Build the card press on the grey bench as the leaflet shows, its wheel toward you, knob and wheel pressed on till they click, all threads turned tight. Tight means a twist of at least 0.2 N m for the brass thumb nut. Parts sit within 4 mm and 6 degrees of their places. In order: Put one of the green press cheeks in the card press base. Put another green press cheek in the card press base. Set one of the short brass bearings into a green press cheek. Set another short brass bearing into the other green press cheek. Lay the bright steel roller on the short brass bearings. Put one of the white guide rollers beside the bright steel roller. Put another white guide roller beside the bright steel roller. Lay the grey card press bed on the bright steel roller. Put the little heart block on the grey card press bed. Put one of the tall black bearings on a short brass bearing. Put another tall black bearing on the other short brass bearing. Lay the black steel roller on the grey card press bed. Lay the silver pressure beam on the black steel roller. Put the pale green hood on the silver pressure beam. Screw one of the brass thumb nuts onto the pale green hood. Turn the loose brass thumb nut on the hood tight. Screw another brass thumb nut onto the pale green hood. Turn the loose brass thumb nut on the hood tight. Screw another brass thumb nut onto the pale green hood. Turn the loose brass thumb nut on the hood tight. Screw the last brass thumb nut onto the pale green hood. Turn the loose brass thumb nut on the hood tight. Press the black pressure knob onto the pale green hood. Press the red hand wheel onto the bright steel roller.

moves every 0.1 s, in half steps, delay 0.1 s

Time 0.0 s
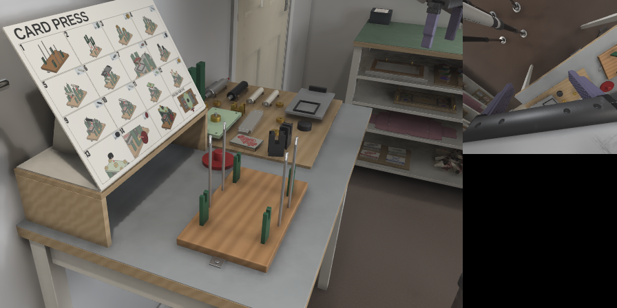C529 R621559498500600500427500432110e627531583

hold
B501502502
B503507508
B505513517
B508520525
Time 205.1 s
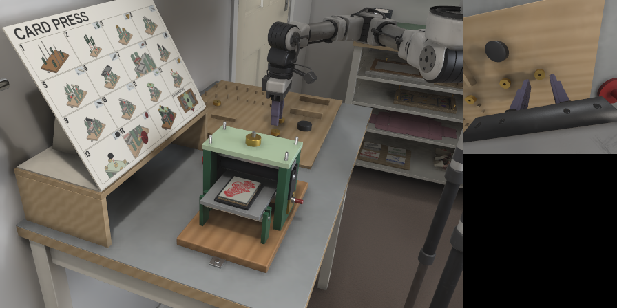C529 R536623525501600500470500405039e606568583

hold
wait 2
R499526502
R499550502499498502500
R499554502
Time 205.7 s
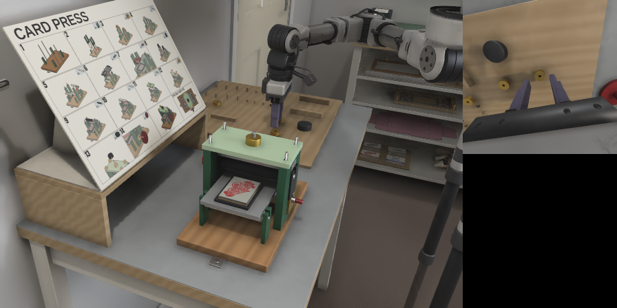C529 R536628525500600500470500404039e606571583

R500538500
R500520500
R500508500
hold
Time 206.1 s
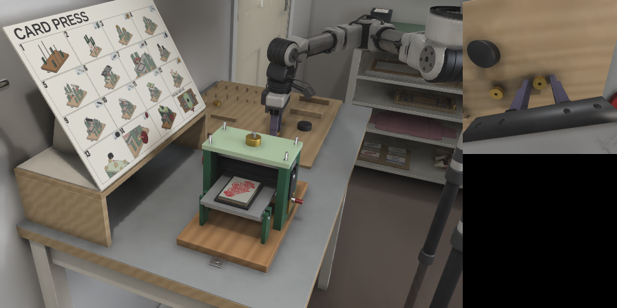C529 R536633525500600500471500404039e607573583

R500500500500500500473
hold
hold
hold
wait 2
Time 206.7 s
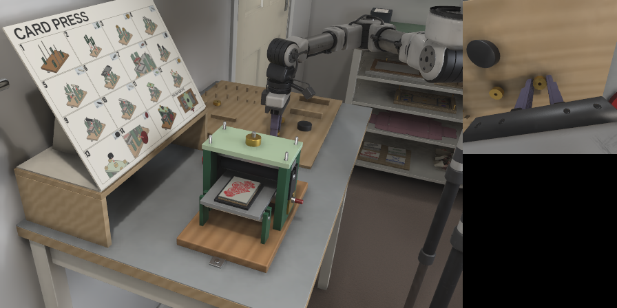C529 R536633525500600500471500404025e607573583

hold
hold
R500480500
R498460495e496488501
R488442475500494500500
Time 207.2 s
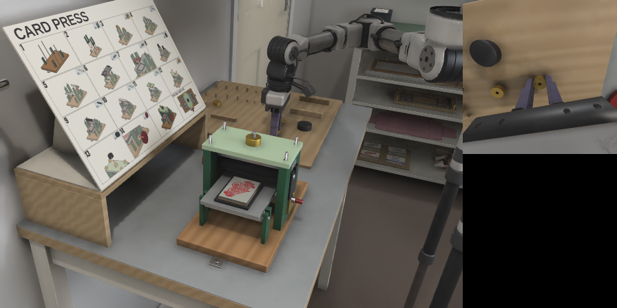C529 R536629525500600500471500404024e606572583

R477438450498486499500
R465440429500478500500
R460448419500474500500
R460452414500474500500
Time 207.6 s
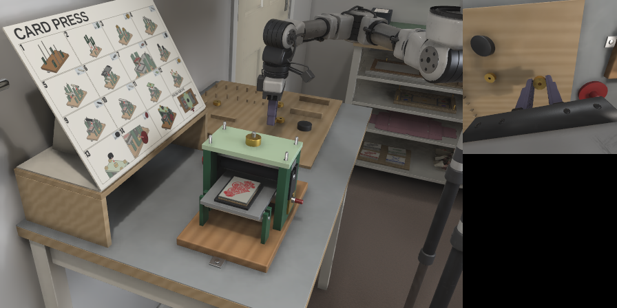C529 R529617511500600500484500401024e592566578

R460454414500474500500
R460452414500474500500
R460454414500474500500
R460454414499474502500
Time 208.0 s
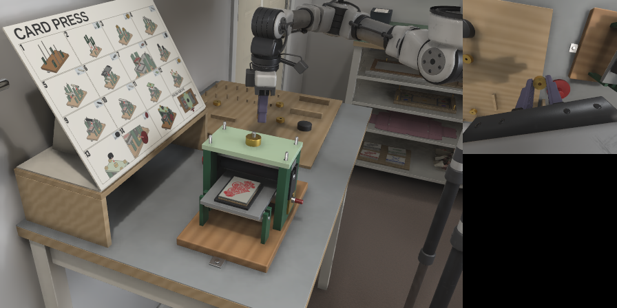C529 R521607493500600500503500400024e574559567

R460454414499474502500
R460452414500474500500
R460452412500474500500
R460454412500474500500e446462424
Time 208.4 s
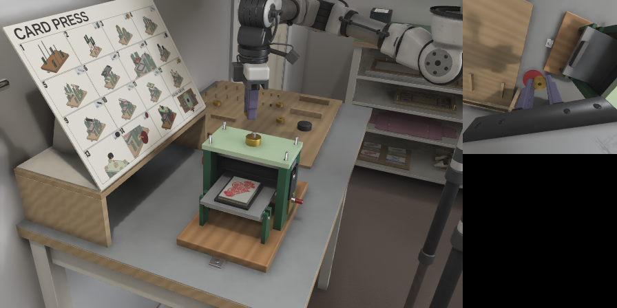C529 R513598475500600500522500402024e559553553

R460454414500474500500e453452421
R460452414499474502500e458456418
R460452412499474502500
R461454415500474500500
